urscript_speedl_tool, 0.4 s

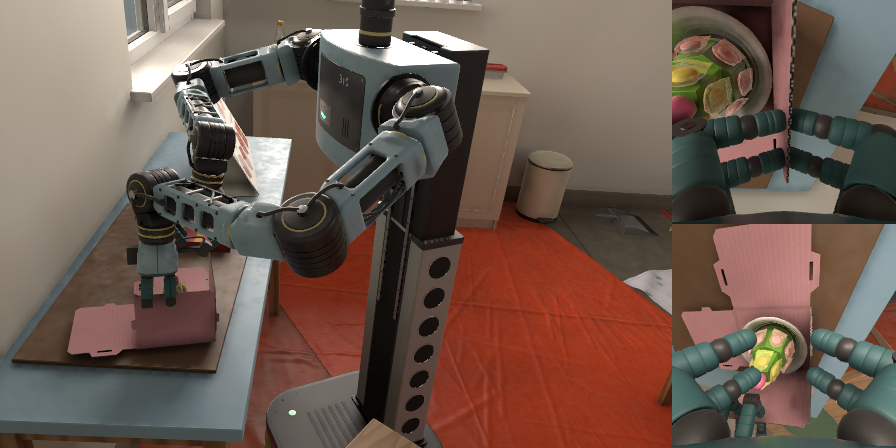R -239 592 961, -18 98 -8, 96 19 19, 39, tips 19 -28 112, 19 27 111, -19 27 112, -19 -28 112. L -269 629 798, 0 99 -16, 28 -15 -95, 0, tips 19 8 106, 19 -5 104, -19 -5 105, -19 8 106. Base. Camera 1510, 3 48 88, 100 -7 0

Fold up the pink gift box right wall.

speedl(in_tool([0.091, -0.046, 0.039, -0.49, 0.03, 0.93]), a=5) # right
rq_move(166) # right
set_thumb([0.000, 0.000, 0.000]) # right
set_index([0.000, 0.000, 0.000]) # right
set_middle([0.000, 0.000, 0.000]) # right
set_ring([0.000, 0.000, 0.000]) # right
speedl(in_tool([-0.082, -0.047, -0.004, 0.06, -0.20, 1.29]), a=5) # left
rq_move(255) # left
set_thumb([0.000, 0.000, 0.000]) # left
set_index([0.000, 0.000, 0.000]) # left
set_middle([0.000, 0.000, 0.000]) # left
set_ring([0.000, 0.000, 0.000]) # left
set_base([0.000, 0.000, 0.000])
